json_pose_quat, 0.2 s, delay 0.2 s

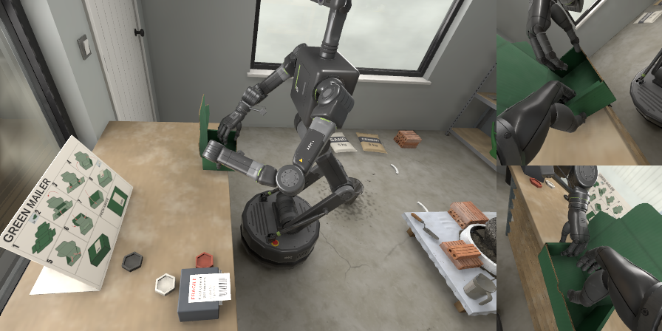R 369 29 900, 11 7 -99, 78 62 13, 52, tips 16 14 124, 21 80 125, 4 80 125, -12 81 121, -27 83 109. L 424 135 832, 0 -12 -99, 5 99 -12, 6, tips 16 -39 123, 21 -59 125, 4 -60 125, -13 -61 121, -28 -74 109. Base. Camera 448 1030 1624, -13 -74 -66, -99 10 9
{"right": {"position": [0.369, 0.029, 0.900], "rotation": [0.036, 0.433, 0.899, 0.055], "gripper": 0.052, "thumb": [0.016, 0.014, 0.124], "index": [0.021, 0.080, 0.125], "middle": [0.004, 0.080, 0.125], "ring": [-0.012, 0.081, 0.121], "little": [-0.027, 0.083, 0.109]}, "left": {"position": [0.424, 0.135, 0.832], "rotation": [0.000, 0.027, 0.998, -0.062], "gripper": 0.006, "thumb": [0.016, -0.039, 0.123], "index": [0.021, -0.059, 0.125], "middle": [0.004, -0.060, 0.125], "ring": [-0.013, -0.061, 0.121], "little": [-0.028, -0.074, 0.109]}, "base": [0.000, 0.000, 0.000]}

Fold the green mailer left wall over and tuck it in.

{"right": {"position": [0.354, 0.072, 0.904], "rotation": [0.059, 0.556, 0.825, 0.083], "gripper": 0.051, "thumb": [0.016, 0.013, 0.125]}, "left": {"position": [0.423, 0.135, 0.831], "gripper": 0.000, "thumb": [0.017, -0.046, 0.121], "index": [0.021, -0.053, 0.124], "middle": [0.004, -0.058, 0.125], "ring": [-0.013, -0.060, 0.121], "little": [-0.028, -0.073, 0.109]}}
